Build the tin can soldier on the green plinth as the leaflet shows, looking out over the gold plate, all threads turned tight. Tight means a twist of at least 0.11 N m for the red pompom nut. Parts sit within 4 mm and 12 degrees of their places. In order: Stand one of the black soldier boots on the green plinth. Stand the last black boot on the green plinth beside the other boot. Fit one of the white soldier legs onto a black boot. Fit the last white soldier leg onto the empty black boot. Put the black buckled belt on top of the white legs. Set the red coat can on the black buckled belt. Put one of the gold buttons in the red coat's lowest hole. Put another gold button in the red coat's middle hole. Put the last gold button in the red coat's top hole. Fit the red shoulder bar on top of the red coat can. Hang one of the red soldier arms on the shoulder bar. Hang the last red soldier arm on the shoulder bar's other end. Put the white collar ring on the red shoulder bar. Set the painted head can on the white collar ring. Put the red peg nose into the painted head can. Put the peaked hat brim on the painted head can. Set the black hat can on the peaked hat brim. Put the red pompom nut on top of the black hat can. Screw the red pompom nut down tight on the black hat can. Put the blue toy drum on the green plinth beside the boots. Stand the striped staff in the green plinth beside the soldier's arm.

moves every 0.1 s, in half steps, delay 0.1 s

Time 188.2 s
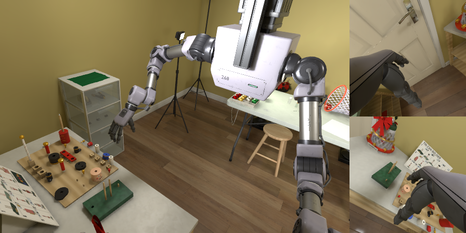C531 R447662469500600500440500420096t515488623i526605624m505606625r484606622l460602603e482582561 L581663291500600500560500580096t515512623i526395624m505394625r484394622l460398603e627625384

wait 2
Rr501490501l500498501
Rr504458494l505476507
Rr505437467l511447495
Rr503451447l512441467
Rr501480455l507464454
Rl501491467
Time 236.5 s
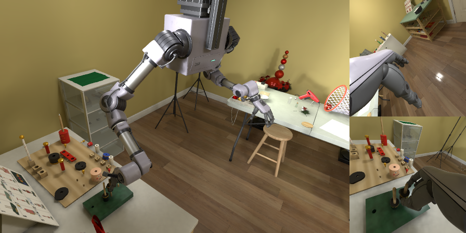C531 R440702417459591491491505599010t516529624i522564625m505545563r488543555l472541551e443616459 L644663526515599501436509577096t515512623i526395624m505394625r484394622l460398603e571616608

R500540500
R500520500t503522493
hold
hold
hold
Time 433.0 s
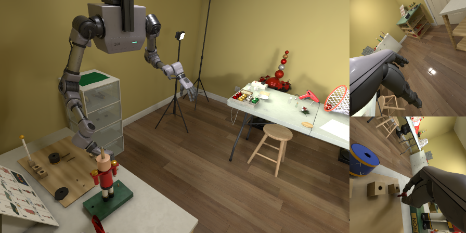C531 R425713459525586456596485525002t514533625i521557626m505543574r489540566l473538560e356629529 L532663596515599501436509576096t515512623i526395624m505394625r484394622l460398603e459616677

Rt502510497i499490497m500500497r500500497l500500497
Ri499490497m500500497r500500497
Rm500500497r500500497l500500498
Rm500500497r500500497l500500498
R500496500
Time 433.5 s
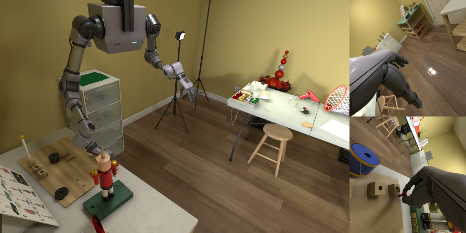C531 R425713459525586456596485525001t514535624i521557626m505544569r489540561l473538556e356629529 L532663596515599501436509576096t515512623i526395624m505394625r484394622l460398603e459616677

R500480500m500500497r500501497l500500498
R502456500498500500500
R512428508482492493500t503509497m500500497r500501498l500501498
R525404517466482485500
R533394523457476481500m500501498r500501499l500501498
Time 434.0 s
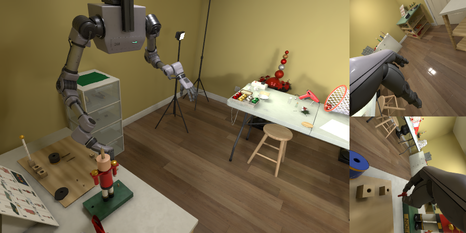C531 R427701460530581450594485531001t514534624i521557626m505544564r488541557l473538553e347626534 L532663596515599501436509576096t515512623i526395624m505394625r484394622l460398603e459616677

R539390523451474478500
R543392523447474478500
R541400523447474478500r500501499l500501499
R537418521453476478500
R530442515463480483500
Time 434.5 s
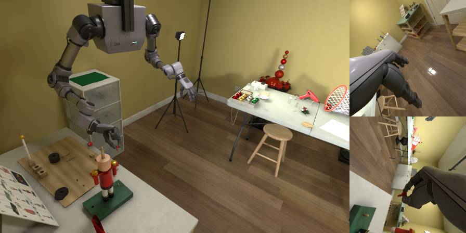C531 R438671465556544430581489558001t514534624i521557626m505545563r488543556l472540551e336620535 L532663596515599501436509576096t515512623i526395624m505394625r484394622l460398603e459616677

R524464509472484487500
R518482507480488491500
hold
R502500500498498498500
hold
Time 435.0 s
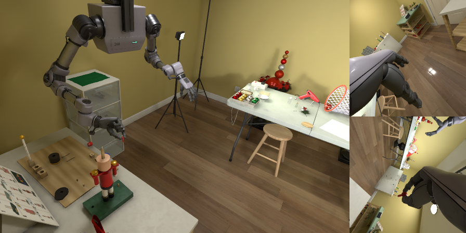C531 R443664467566526430574495568001t514534624i521557626m505545563r488543555l472540551e336620533 L532663596515599501436509576096t515512623i526395624m505394625r484394622l460398603e459616677

hold
hold
B502494500
B504482500
B505469500
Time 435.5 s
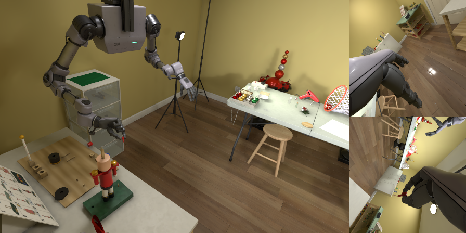C531 R443664467567526430573494568001t514534624i521557626m505545563r488543555l472540551e336620531 L532663596515599501436509576096t515512623i526395624m505394625r484394622l460398603e458616677

B507458500
B508448499
B510442499
B510439500
B511439500
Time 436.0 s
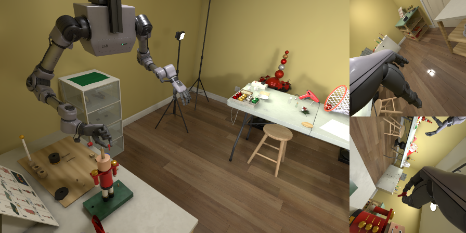C531 R426664444567526430573494568001t514534624i521557626m505545563r488543555l472540551e317620507 L515663573515599501436509576096t515512623i526395624m505394625r484394622l460398603e440616652

B510441500
B509445500
B508454500
B506463499
R502500502 B504474499
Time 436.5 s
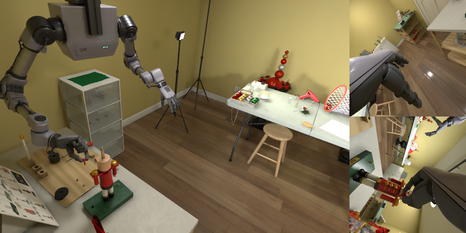C531 R409664422567526430573494568001t514534624i521557626m505545563r488543555l472540551e302620487 L498663551515599501436509576096t515512623i526395624m505394625r484394622l460398603e425616632

B502487500
hold
hold
hold
hold
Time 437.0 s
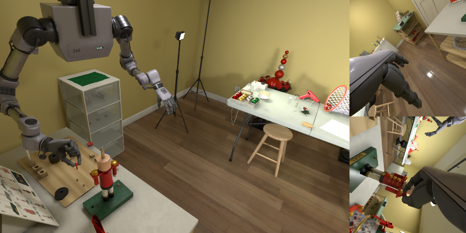C531 R405664417567526430573494568001t514534624i521557626m505545563r488543555l472540551e298619482 L494663545515599501436509576096t515512623i526395624m505394625r484394622l460398603e421616627

hold
R508500510508502498500
R515498521520502497500
R525496531536502495500
R529494535550504494500t503509498i499489496
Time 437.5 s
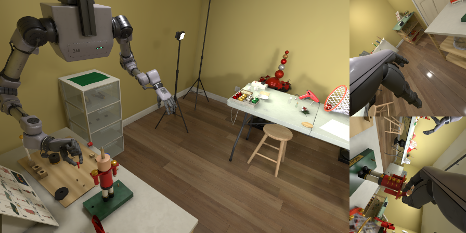C531 R407664419566530431574489566001t514534624i521557626m505545563r488543555l472540551e299621484 L494663545515599501436509576096t515512623i526395624m505394625r484394622l460398603e421616627

R529492535562506492500
R525494531566508490500
R523494523568508490500
R519494519568506490500
R516494515570506492500
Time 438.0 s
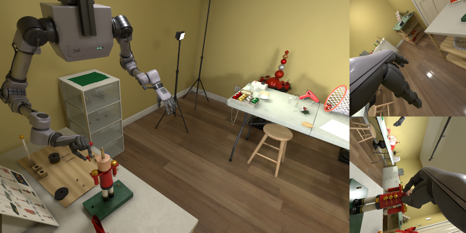C531 R414663428566558453575451545002t515534625i521557626m505545563r488543555l472540551e305625490 L494663545515599501436509576096t515512623i526395624m505394625r484394622l460398603e421616627

R512496510568506494500
R510496508568506492500
R510496504568506492500
R508498502568504494500
R506498502568504494500
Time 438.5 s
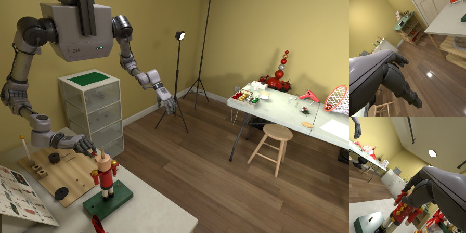C531 R417663432570571493571430500002t515534625i521557626m505545563r488543555l472540551e308626486 L494663545515599501436509576096t515512623i526395624m505394625r484394622l460398603e421616627

R504500500568504496500
R504500498568504496500
R504500496570504496500
R502502496570504496500
R502504496568504498500
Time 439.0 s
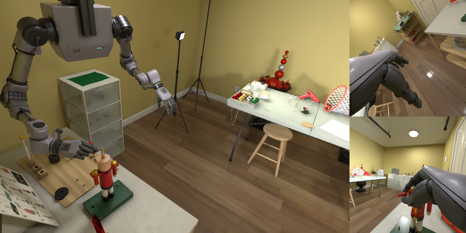C531 R419662434574556538567446450002t515534625i521557626m505545563r488543555l472540551e311627480 L494663545515599501436509576096t515512623i526395624m505394625r484394622l460398603e421616627

R502504496568504498500
R502504496568504498500
R500504496570502498500
R500504496570502500500
R500504496568502500500
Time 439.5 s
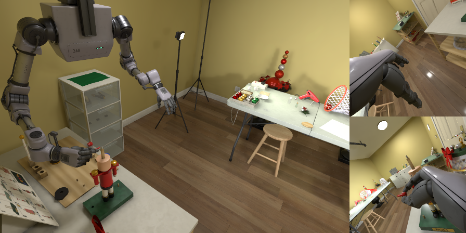C531 R419662434576525560565482426002t515534625i521557626m505545563r488543555l472540551e315627478 L494663545515599501436509576096t515512623i526395624m505394625r484394622l460398603e421616627

R500506498566500500500
R500504498568500500500
R500504496568500502500
R500506498570500502500
R500504498570498502500
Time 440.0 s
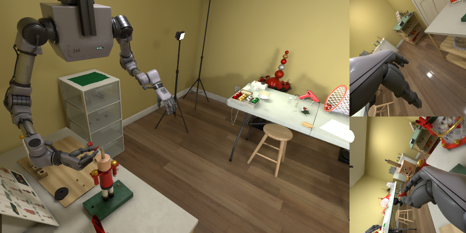C531 R419661433576480562564536433002t515534625i521557626m505545563r488543555l472540551e319629477 L494663545515599501436509576096t515512623i526395624m505394625r484394622l460398603e421616627

R500502498568498502500
R498502496568498502500
R498502498570496502500
R500502498568496504500
R500502498568496504500
